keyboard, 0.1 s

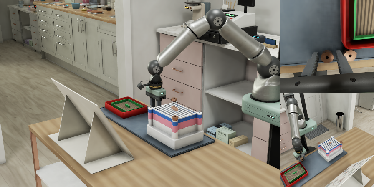R 61 748 1889, 0 100 0, -55 0 83, 38. Base. Camera 771, -1 33 94, 100 2 0

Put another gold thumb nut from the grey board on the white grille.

> x38
